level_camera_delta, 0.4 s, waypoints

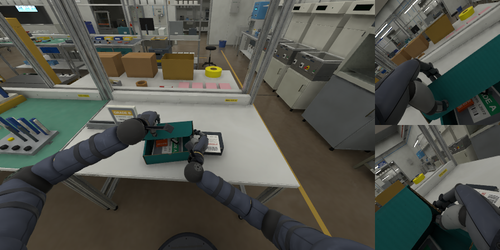R 27 464 439, -44 27 86, 87 -11 48, 0, tips 14 39 125, 24 55 126, 6 53 125, -10 43 56, -22 42 51. L -143 397 411, 2 94 35, 4 35 -94, 50, tips 15 -14 125, 23 -78 125, 6 -79 125, -10 -40 66, -22 -39 60. Base. Camera 594, 0 68 73, 100 0 0

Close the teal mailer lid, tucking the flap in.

R498506498496498499505t500497500i500503500m500503500r500500500l500500500 L498504500501500499480t501492499i500503499m500503499r500500497l501500498 B500500500
